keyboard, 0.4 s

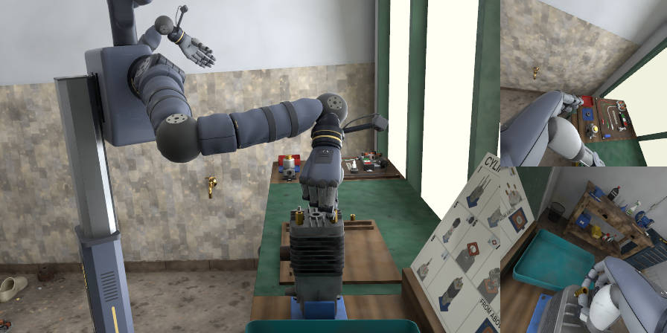R 137 330 811, 1 100 -1, -33 0 -95, 2, tips 17 34 106, 19 58 108, 7 45 63, -10 43 56, -22 42 51. L -160 21 1869, 82 54 -17, 1 -32 -95, 96, tips 15 12 123, 21 -106 124, 4 -106 125, -13 -107 122, -28 -104 102. Base. Camera 576, -2 26 97, 100 7 0

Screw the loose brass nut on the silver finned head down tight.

R> w2 e20 x2
